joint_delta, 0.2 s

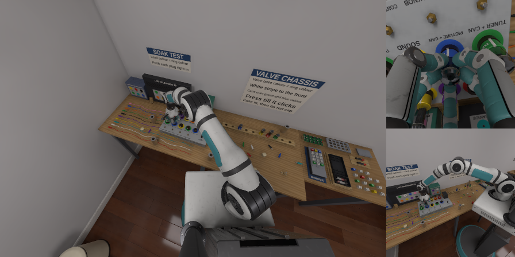R joints -29 68 62 0 50 29, 653 334 103, 0 0 -100, 100 0 0, 21, tips 0 -19 146, 17 -6 146, 11 15 146, -11 14 146, -18 -6 146. Torso joints 819. Base. Camera 12 187 952, 55 -1 -84, -2 -100 0

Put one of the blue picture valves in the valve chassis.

R500520488500495500485t500513493i481507488m490483489r513484488l520506488
